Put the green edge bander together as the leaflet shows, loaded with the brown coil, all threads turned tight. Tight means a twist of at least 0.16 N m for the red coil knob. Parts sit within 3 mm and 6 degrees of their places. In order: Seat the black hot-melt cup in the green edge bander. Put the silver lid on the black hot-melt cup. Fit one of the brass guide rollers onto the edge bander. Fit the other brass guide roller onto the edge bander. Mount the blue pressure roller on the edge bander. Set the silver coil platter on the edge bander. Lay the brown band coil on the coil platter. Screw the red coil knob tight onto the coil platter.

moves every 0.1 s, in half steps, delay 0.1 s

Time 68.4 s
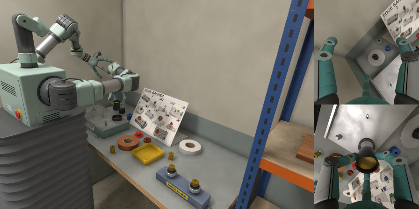C521 R435622560500600500561500579046t500470645i527516646m473516645e466566496 L408576607575557533541500409142t500582647i571459647m429459647e375501530

R497528497
R497542497
R500546497
R500546497
R500538497
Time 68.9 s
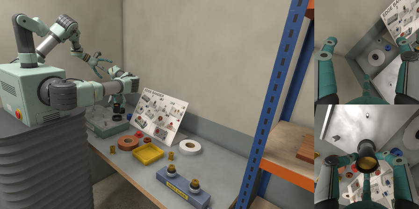C521 R435630560500600500561500579046t500470645i527516646m473516645e466571496 L409577607575557533541500409142t500582647i571459647m429459647e375501530

R499528496
hold
R499504496
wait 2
R500498497502500499500
R500498497504500499500
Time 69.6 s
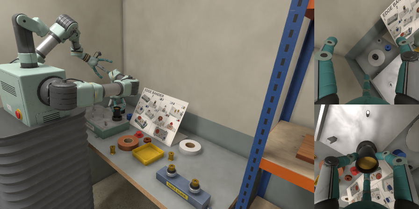C521 R435635560500600500561500579046t500470645i527516646m473516645e466573496 L409576606575557533541500409142t500582647i571459647m429459647e375501530

R499502496
R499504496
R499508496502500499500e496516501
R500510497
R500510497
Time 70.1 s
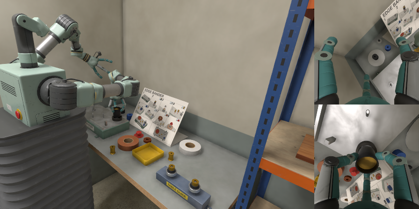C521 R435636559501600502561498579046t500470645i527516646m473516645e466576495 L409576606575557533541500409142t500582647i571459647m429459647e375501530

R500510497
R500510497t500535481i453476463m546475464
R499510496
R499510496
R497510497
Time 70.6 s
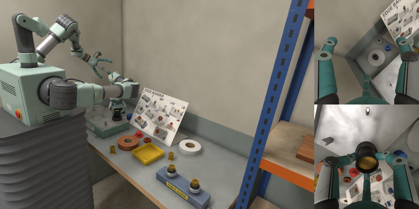C521 R435639559501600502561498579046t500470645i527516646m473516645e466577495 L409577607575557533541500409142t500582647i571459647m429459647e375501530

R499510498
R499510498
R500510497
R500510497
R500506497
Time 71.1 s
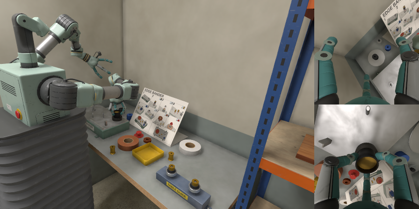C521 R435642559501600502561498579046t500470645i527516646m473516645e466579495 L408577607575557533541500409142t500582647i571459647m429459647e375501530

R500502497
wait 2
R499504496
R499510496
R499516496 L500498497
R499520496
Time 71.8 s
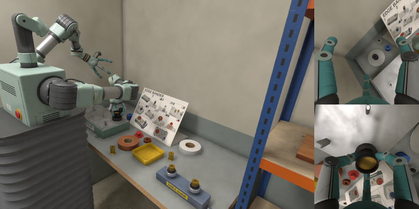C521 R435643559501600502561498579046t500471645i527516646m473517645e466580495 L408576606575557533541500409142t500582647i571459647m429459647e375501530

R499526496
R500532497
R500536497t500535480i455473464m545473465
R500538497
R500540497
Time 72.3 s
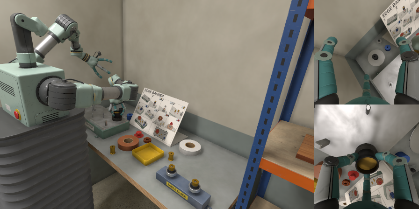C521 R435643560501600503561497579046t500471644i527516645m472516645e465580495 L408576606575557533541500409142t500582647i571459647m429459647e375501531

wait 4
R499530496
R499522496
R499514496
R499508496
R499502496
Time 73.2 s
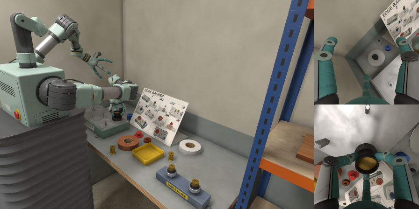C521 R435643560501600502561498580046t500470644i527515645m472516645e465580495 L409577606575557533541500409142t500582647i571459647m429459647e375502531

R499498496
R499496496
hold
R499496496
hold
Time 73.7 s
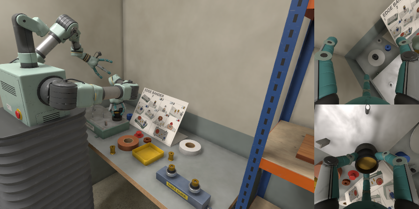C521 R435643560501600502561498579046t500470644i527515645m472515645e466579495 L409577607575557533541500409142t500582647i571459647m429459647e375501530

hold
hold
hold
R500494497
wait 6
R500500497
R500502497
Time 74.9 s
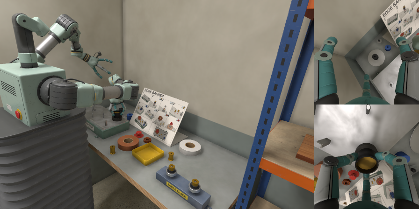C521 R435643559501600502561498579046t500470644i527515645m472515645e466579495 L409577606575557533541500409142t500582647i571459647m429459647e375501530

R499506496
R499508496500502500500
R500508497500512500500e493518501
R500508497500524500500
R500508497500542503500
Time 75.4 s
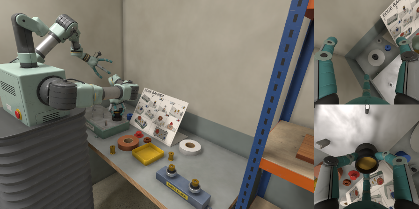C521 R435643559501600502565498576046t500470644i527515645m473516645e465580495 L408576606575557533541500409142t500582647i571459647m429459647e375501530

R500508497500556503500
R499506498500572503500i453477465m542472466
R499496498500490500500
R498496501i449481464m537469468
hold
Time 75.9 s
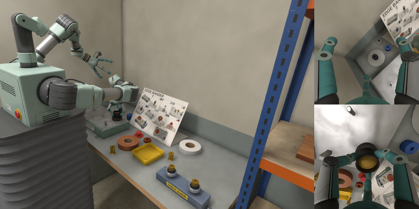C521 R435643559501600502574498567046t500470644i529514645m474516645e466581495 L409577606575557533541500409142t500582647i571459647m429459647e375501531

hold
Ri455476465m544474466
hold
R502496496
R501494494500500500500
hold
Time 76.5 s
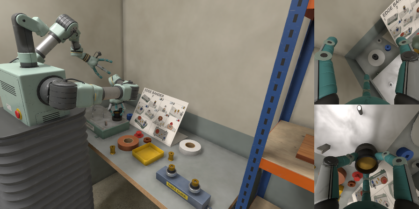C521 R435643560501600502571498571046t500470644i526516645m472515645e466580495 L408577607575557533541500409142t500582647i571459647m429459647e375501530

hold
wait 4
R499492496
Ri456475464m545475465e496508501
hold
hold
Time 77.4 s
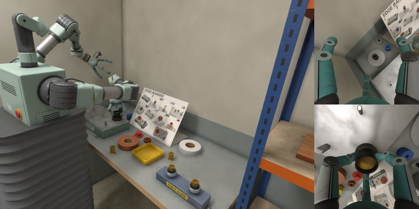C521 R435643560501600502571498571046t500470644i526516645m472515645e466581495 L409577607575557533541500409142t500582647i571459647m429459647e375501530

hold
hold
R499496496
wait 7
Rt500527488i466480479m535481480
Rt500508497i489493496m512494496
Rt500499500i501500500m500500501
R500498497t500498500i501501500m499501500
R500498497t500497500i502501500m498501500
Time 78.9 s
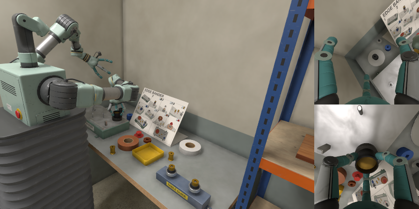C521 R435643559501600502571498571050t500468645i528517646m470516646e466581495 L409577607575557533541500409142t500582647i571459647m429459647e375501530

Rt500496500i503502500m497502500
Rt500489501i510505500m492505500
Rt500491501
Rt500494501i506503500
Rt500498501i502501501
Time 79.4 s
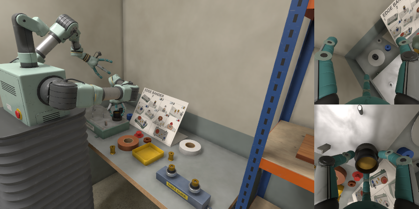C521 R435643559501600502571498571069t500458646i537521646m463521646e466581495 L409577607575557533541500409142t500582647i571459647m429459647e375501530

R499494496
R499482496m500501501
R500466497
R500444497501500502500
R500430497507502505500
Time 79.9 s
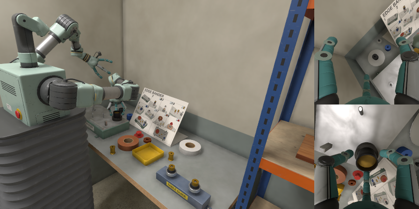C521 R435639559501600502571498571072t500456647i538522647m462522647e466578495 L409577607575557533541500409142t500582647i571459647m429459647e375501530

R500424497514504514500
R501430494523506522500
R503442495529506530500
R505454493533506532500e554548439
R505462493535506534500
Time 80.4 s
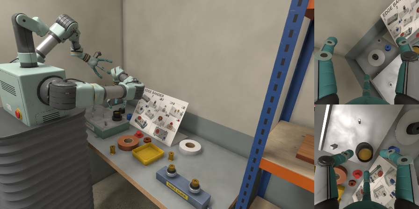C521 R435626560486597518573498568072t500456647i538522647m462522647e475578487 L409577606575557533541500409142t500582647i571459647m429459647e375501530

R503466495536508532500
R503466495538508534500
R502468496538508534500
R502468496538508534500
R502468496536508532500
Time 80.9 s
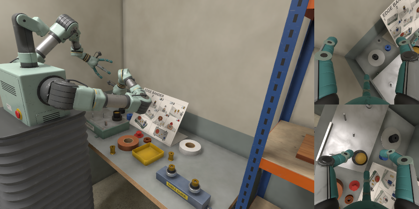C521 R435619560466584543577499563072t500456647i538522647m462522647e483591474 L409577606575557533541500409142t500582647i571459647m429459647e375501530

R502470496537508530500e502576445
R499470496535506528500
R499476496532506523500
R499478496526504520500
R500484497520504515500
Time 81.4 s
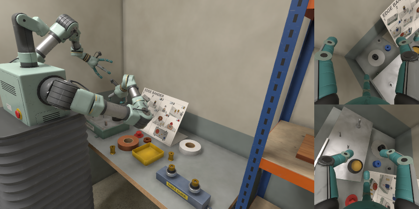C521 R435613560454563562580500560072t500456647i538522647m462522647e483605463 L409577606575557533541500409142t500582647i571459647m429459647e375501531

R499488498513502510500
hold
hold
R497496500501500502500
hold
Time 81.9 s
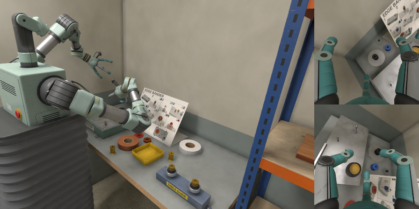C521 R435612560452558566581500559072t500456647i538522647m462522647e482608461 L409577606575557533541500409142t500582647i571459647m429459647e375501531

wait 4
R496498498
hold
hold
hold
B500500499
B500501495
B499502486
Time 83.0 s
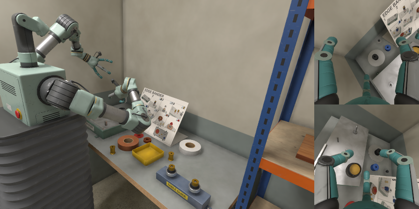C521 R435612560452557566581500558072t500456647i538522647m462522647e482609460 L409577606575557533540500408142t500582647i571459647m429459647e376501531

B498503475
B497505465
B497506456
B496507448
B496508440
